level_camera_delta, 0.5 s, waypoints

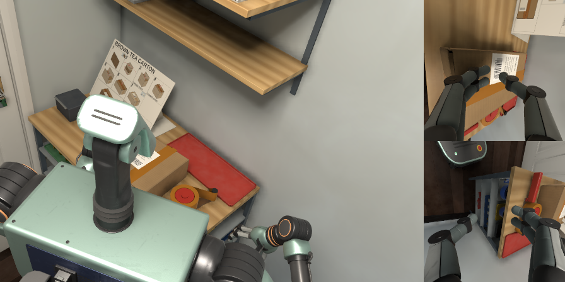R 264 1035 669, -42 86 28, -72 -50 47, 59, tips 0 -39 145, 12 38 147, -12 38 147. L -144 1034 986, 29 74 60, 45 -66 60, 15, tips 0 16 145, 12 -15 147, -12 -16 146. Base. Camera 1178, 11 67 74, 99 -16 0

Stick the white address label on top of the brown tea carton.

R500501501500500500501t500500500i500500500m500500500 L530520540498501488499t500500500i500500500m500501500 B500500500
